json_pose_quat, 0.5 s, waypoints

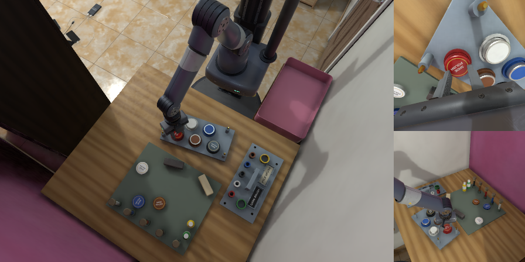R 520 -65 57, 9 15 -98, -87 50 0, 36. Base. Camera 824 168 1116, -31 -14 -94, -44 90 1
{"arm": {"position": [0.520, -0.065, 0.057], "rotation": [0.079, -0.498, 0.862, 0.043], "gripper": 0.036}, "base": [0.000, 0.000, 0.000]}

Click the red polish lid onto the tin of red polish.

{"arm": {"position": [0.519, -0.064, 0.045]}}
